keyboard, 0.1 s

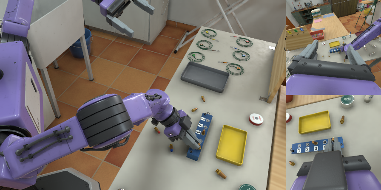R 188 736 478, 68 67 -29, -40 0 -92, 8. L -3 394 695, 80 32 -51, -60 32 -73, 94. Camera 786, 1 72 69, 100 -1 0

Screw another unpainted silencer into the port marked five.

R> w1 e4 x3
